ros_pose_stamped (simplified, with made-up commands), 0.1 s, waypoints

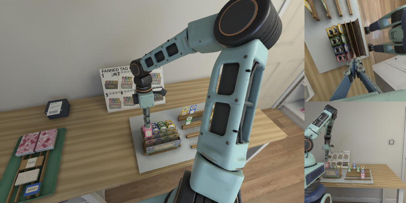R 409 28 214, -23 0 -97, -97 0 23, 0. Base. Head -15 45. Camera -2 114 784, 68 -18 -71, -26 -97 0
pose: {position: {x: 0.4092, y: 0.0278, z: 0.2141}, orientation: {x: 0.702, y: -0.702, z: -0.083, w: 0.082}}
gripper: {position: 0.0002}
base: {forward: 0.0000, left: 0.0000, turn_left: 0.000}
head: {pan: -0.263, tilt: 0.787}

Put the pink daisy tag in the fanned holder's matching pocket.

pose: {position: {x: 0.4109, y: 0.0278, z: 0.2061}, orientation: {x: 0.702, y: -0.702, z: -0.082, w: 0.082}}
gripper: {position: 0.0000}
base: {forward: -0.0003, left: 0.0000, turn_left: 0.000}
head: {pan: -0.247, tilt: 0.787}
